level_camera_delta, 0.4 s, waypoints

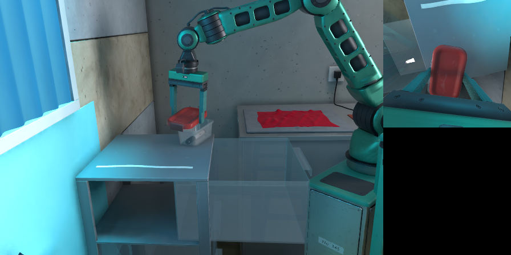R -29 314 1128, -6 99 10, -90 -10 43, 97. Camera 626, -1 30 95, 100 5 0

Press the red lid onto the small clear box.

R517501498502504499490
